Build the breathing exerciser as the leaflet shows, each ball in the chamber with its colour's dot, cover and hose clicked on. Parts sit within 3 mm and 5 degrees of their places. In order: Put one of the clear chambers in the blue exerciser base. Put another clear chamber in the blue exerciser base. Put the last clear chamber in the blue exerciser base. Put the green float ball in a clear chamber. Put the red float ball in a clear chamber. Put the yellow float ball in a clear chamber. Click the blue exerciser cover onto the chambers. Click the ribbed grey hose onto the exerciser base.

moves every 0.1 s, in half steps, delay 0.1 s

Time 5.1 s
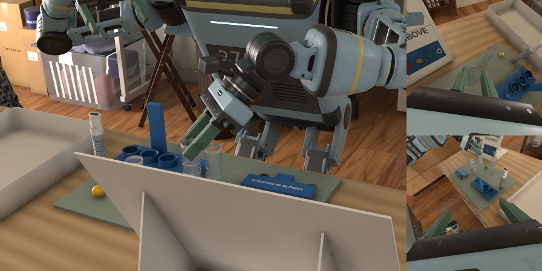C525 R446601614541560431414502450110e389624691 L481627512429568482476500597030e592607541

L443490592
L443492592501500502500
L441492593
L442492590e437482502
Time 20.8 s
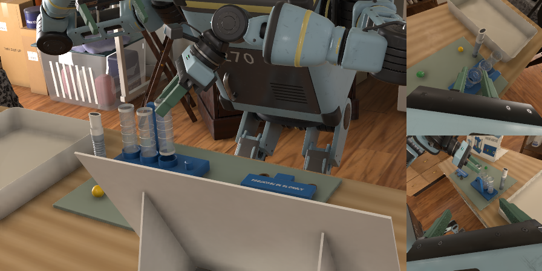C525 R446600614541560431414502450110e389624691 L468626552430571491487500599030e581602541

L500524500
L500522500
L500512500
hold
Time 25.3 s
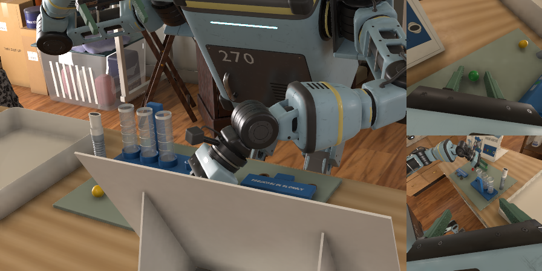C525 R446600614541560431414502450110e389624691 L475657506429568482475500597040e586620542

L501500502500500500468
hold
L500500500
L499492498
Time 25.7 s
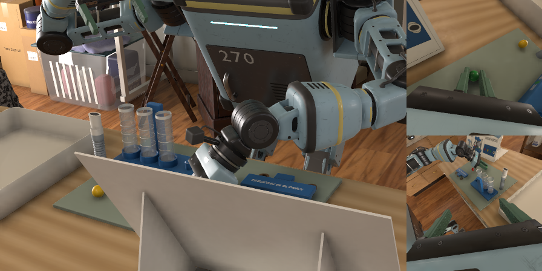C525 R446601614541560431414502450110e389624691 L475657506429568482475500597022e586620542

L500476500
L500452500
L500432500
L498414505
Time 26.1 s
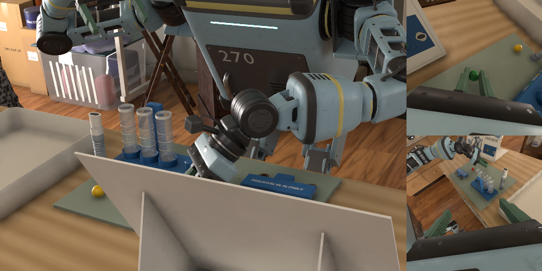C525 R446601614541560431414502450110e389624691 L475650506429568482475500597022e586618542

L497406514e499452496
L495408526e504450499
L494414541
L492428559500500500500
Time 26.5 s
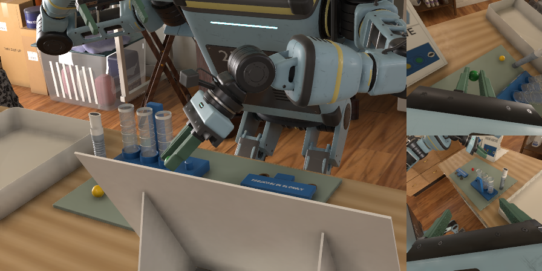C525 R446601614541560431414502450110e389624691 L474631511429568482475500597022e586609541

L490446576
L488466588
L487484595
L487496595
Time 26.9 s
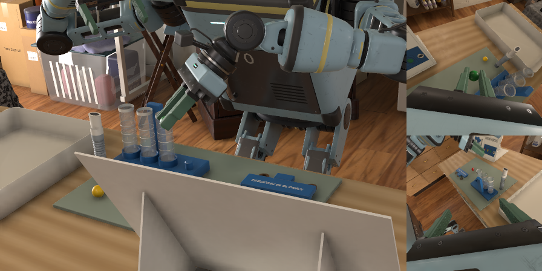C525 R446600614541560431414502450110e389624691 L472620528429568481475500597022e586602541

L487504590500500500500e487486500
L490508581
L490512566
L494516545
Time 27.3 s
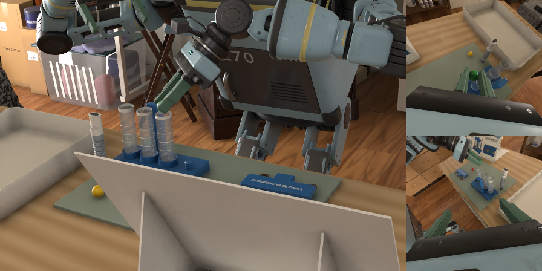C525 R446600614541560431414502450110e389624692 L470622547429568481475500597022e583599541

L497518525
L499514513
hold
hold
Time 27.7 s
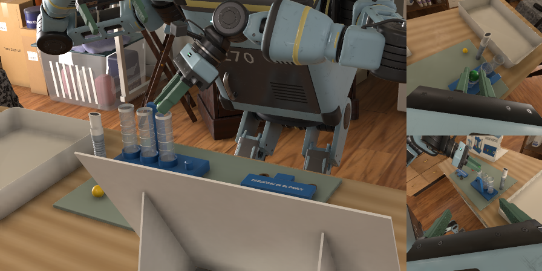C525 R446601614541560431414502450110e389624692 L469625552429568481475500597022e581601541

hold
L500500500501500502516
hold
L500500500500500500500
hold
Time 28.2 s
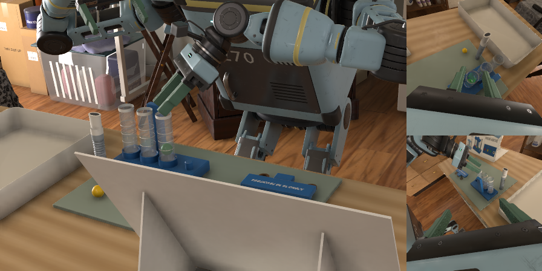C525 R446600614541560431414502450110e389624692 L469625552429568482475500597038e581601541

L504496494
L514486486
L532484471
L553492452
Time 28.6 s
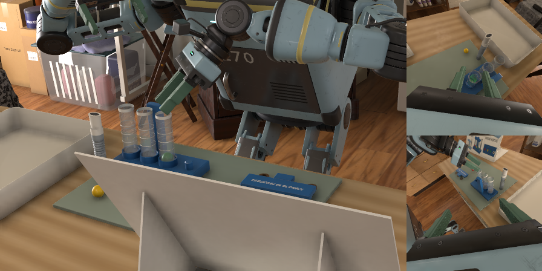C525 R446601614541560431414502450110e389624692 L471623550429568482475500597038e582601541

L567500439501500497514
L573502432e579502511
L575504431
L575510431499500498500
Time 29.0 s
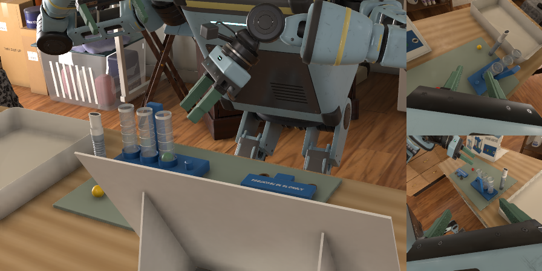C525 R446601614541560431414502450110e389624692 L485623536430569482475500597052e597602542

L573522432
L570534435501500497500
L564552442
L551566453501500497500
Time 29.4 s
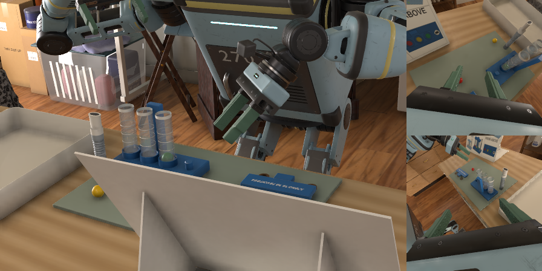C525 R446600614541560431414502450110e389624691 L501628522431570482475500597052e611606546

L535572468e531522514
L520566484
L510552492
L506538498
